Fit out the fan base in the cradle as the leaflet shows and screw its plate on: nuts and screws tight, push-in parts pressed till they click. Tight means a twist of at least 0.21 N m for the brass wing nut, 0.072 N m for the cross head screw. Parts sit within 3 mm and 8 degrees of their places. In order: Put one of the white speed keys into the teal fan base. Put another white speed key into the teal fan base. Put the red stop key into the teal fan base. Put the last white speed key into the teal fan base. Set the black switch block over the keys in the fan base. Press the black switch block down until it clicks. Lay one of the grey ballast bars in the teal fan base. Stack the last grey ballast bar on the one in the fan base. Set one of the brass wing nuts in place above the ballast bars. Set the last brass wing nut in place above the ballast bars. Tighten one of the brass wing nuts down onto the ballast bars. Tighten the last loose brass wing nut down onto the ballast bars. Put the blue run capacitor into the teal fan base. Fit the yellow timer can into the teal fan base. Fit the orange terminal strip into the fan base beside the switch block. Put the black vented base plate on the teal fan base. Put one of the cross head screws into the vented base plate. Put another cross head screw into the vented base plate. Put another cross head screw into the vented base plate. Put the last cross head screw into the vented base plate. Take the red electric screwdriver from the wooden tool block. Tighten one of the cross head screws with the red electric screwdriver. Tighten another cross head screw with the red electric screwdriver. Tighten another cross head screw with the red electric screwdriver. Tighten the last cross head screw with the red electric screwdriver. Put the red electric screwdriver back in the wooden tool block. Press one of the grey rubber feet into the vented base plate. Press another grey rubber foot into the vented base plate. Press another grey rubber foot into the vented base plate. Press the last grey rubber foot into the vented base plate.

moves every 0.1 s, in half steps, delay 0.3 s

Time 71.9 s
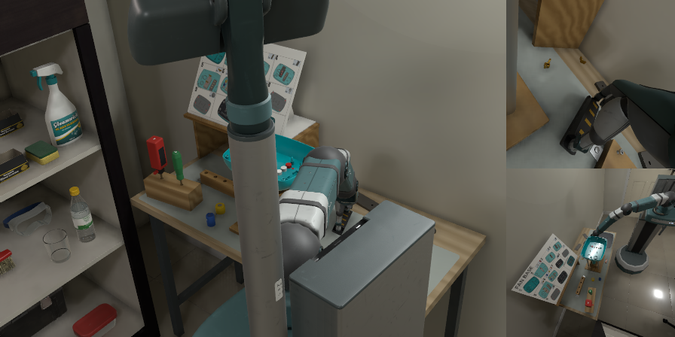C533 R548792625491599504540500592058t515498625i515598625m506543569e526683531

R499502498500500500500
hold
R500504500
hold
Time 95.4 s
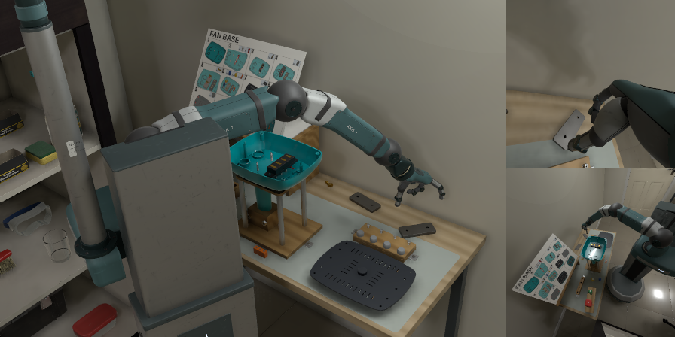C533 R598769611496600508597502523067t517497624i519530584m504629619e508662573

Ri500501496
Ri500502496
Ri500502496
Ri501502496
R499500503i501502496
Ri501502496
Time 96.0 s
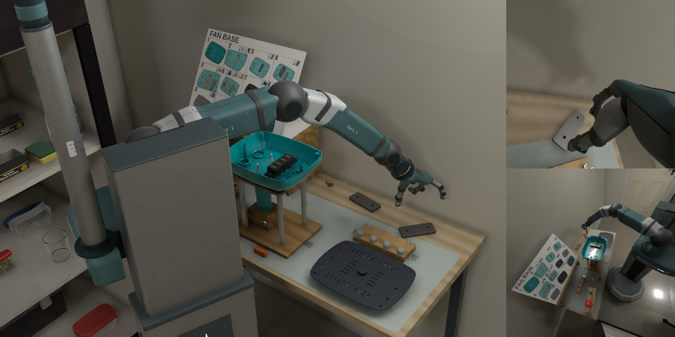C533 R599769611496600508597502523069t517497624i519532576m504630619e508663573

Ri500502497
Ri500503497
Ri500503497
R499518498i500503497
R497552497i501503497
R495584498i501503497
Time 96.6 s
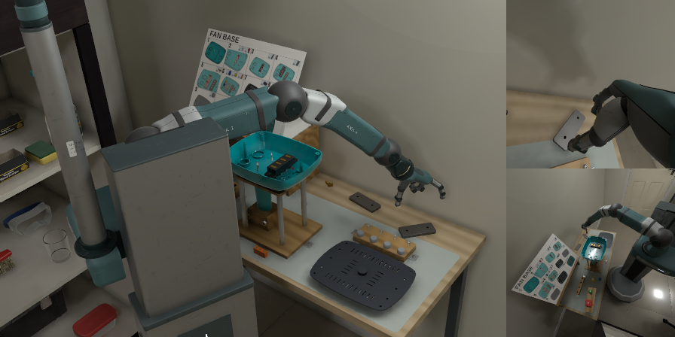C533 R598769612496600508597502523071t517497624i520536569m504630619e508663573

R495600498i501503497
R495594498500500500500
R497574497
R499546498
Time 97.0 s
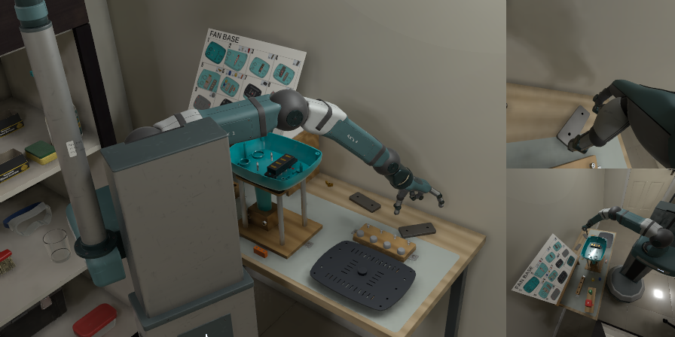C533 R598779611496600508597502523073t517497624i520540565m504630619e508671573

R499520498
R500504500
hold
hold
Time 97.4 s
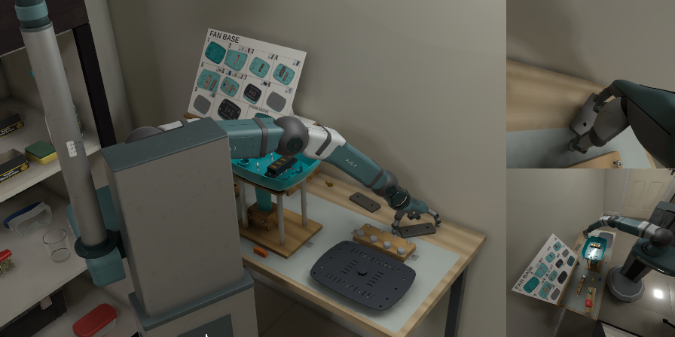C533 R597795611495600508597503523074t517497624i521542563m504630619e507687573

Rt500502500m500485506
Rm500484507
R498500501t502509500m500484506
Rt503523500m500499500
Rt502522502m500504498
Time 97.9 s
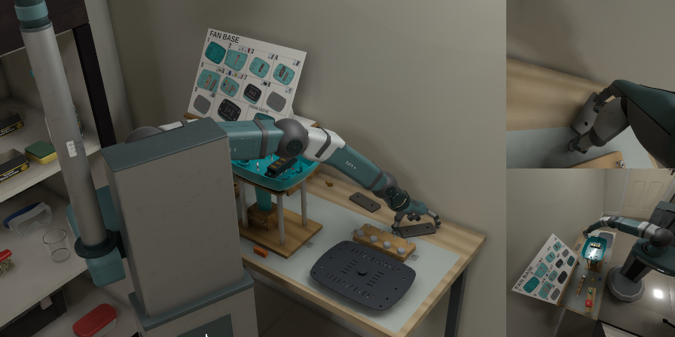C533 R597795611496600508597502523072t517497624i521542563m504627620e507688572

Rt501521501m500490502
Rt499524499m500485504
Rt498526498m500484505
Rt497526498
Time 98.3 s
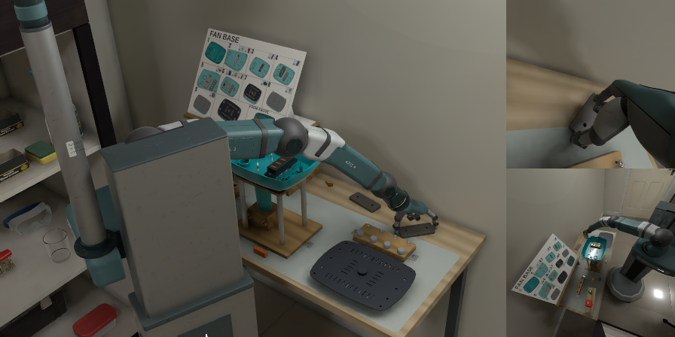C533 R597795611496600508597502523060t519508625i521542563m504623622e507687573

Rt497525498
R504506499m501484505
hold
hold
R501506497495492498500
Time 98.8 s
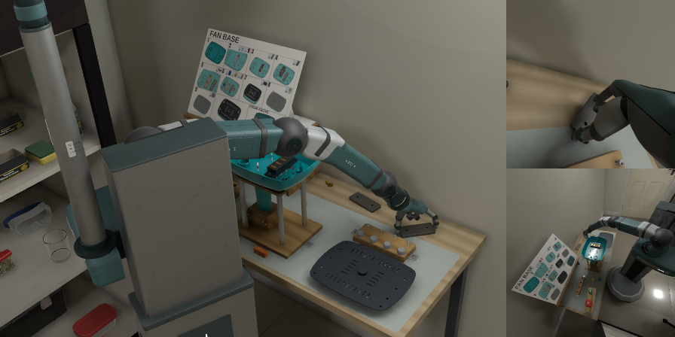C533 R597795611495600508597503523057t517511627i521542563m503624622e507687573

R503508497490486497500
R503510497489484498500
R501510497489484498500
R501510497492488497500
